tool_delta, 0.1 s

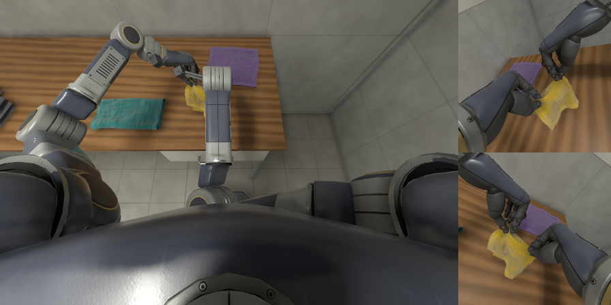R -69 492 445, -20 97 13, 15 -10 98, 0, tips 13 46 124, 21 50 125, 4 59 126, -12 59 120, -28 49 109. L -141 492 488, 21 97 -12, -80 10 -60, 2, tips 15 -36 124, 21 -51 126, 4 -54 125, -12 -48 121, -27 -49 109. Base. Head 0 69. Camera 1445, 0 93 36, 100 0 0

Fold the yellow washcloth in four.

R520517505502501485500t506532483i497480490m501489495r500500500l500500500 L477514493504498486498t504467484i498522490m501509495r501502498l500500500 B500500500 E500499
